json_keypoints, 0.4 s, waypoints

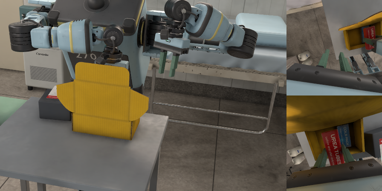R 373 131 131, 13 0 -99, 2 -100 0, 44. L 372 327 243, 17 -7 -98, -44 -90 -1, 32. Base. Camera 1632 490 762, -88 -17 -44, -21 98 5
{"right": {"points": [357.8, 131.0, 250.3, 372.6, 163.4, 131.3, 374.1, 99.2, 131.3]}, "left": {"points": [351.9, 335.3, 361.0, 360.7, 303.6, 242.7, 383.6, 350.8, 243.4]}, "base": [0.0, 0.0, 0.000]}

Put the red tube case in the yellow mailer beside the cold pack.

{"right": {"points": [361.8, 162.2, 228.8, 378.1, 190.7, 110.1, 378.8, 135.1, 109.9]}, "left": {"points": [352.1, 335.2, 361.1, 360.9, 303.4, 242.8, 383.8, 350.5, 243.4]}}
